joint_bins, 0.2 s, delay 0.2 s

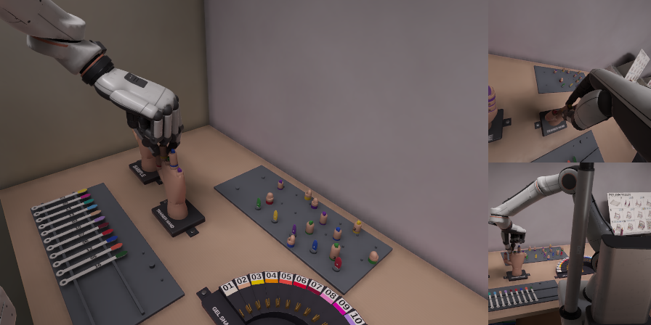R joints -62 25 103 -68 69 96, 457 431 184, 7 -1 -100, 91 -41 7, 0, tips 21 53 175, 22 84 177, 10 64 89, -14 61 80, -31 59 73. Torso joints 520. Base. Camera 372 -213 548, 34 77 -54, 92 -40 2

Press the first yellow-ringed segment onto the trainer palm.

128 125 128 129 131 124 0 128 128 128 128 128 128 128 128 128 128 128 128 128 128 128 128 128 128 128
